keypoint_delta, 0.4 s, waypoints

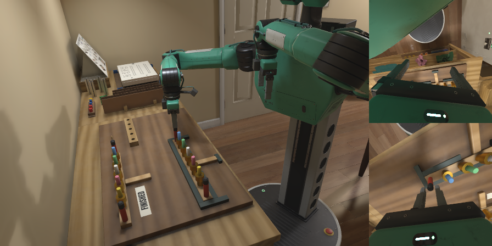R -84 545 957, -1 100 0, 5 0 -100, 25. L 266 384 881, 1 100 1, -6 1 -100, 110. Base. Camera 678, -4 50 87, 100 8 0

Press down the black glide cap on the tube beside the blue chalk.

R500495500500500493499500507 L500500501502499499499500499 B500500500
